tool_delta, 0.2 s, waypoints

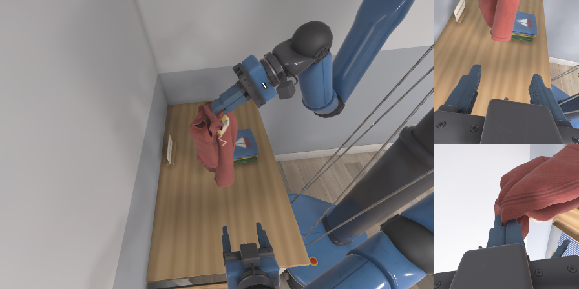R -16 294 360, -84 50 -22, 48 87 13, 5. L 28 504 155, -8 50 86, 100 0 9, 70. Base. Camera 815, -5 76 65, 100 6 0

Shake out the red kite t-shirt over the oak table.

R500509504500484492499 L501500501 B500500500
